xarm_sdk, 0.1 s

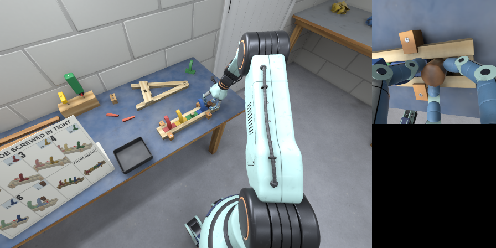R 516 -275 47, 21 26 -94, -59 -73 -34, 29, tips 0 -22 146, 19 12 146, -19 11 146. Base. Camera 34 172 760, 50 -30 -82, -51 -86 0
arm.set_servo_cartesian([516.3, -275.0, 47.1, -160.3, 0.2, -38.9])
arm.set_gripper_position(171)
arm.move_thumb(0.0, -21.6, 146.4)
arm.move_index(19.4, 12.4, 146.2)
arm.move_middle(-19.4, 11.1, 146.0)
base.move(0.0, 0.0, 0.0)

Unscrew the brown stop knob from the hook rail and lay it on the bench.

arm.set_servo_cartesian([518.4, -274.0, 47.0, -159.4, -0.1, -10.2])
arm.set_gripper_position(80)
arm.move_thumb(0.0, -11.6, 141.9)
arm.move_index(6.9, 2.9, 139.7)
arm.move_middle(-6.3, 3.6, 139.5)
base.move(0.0, 0.1, 0.0)
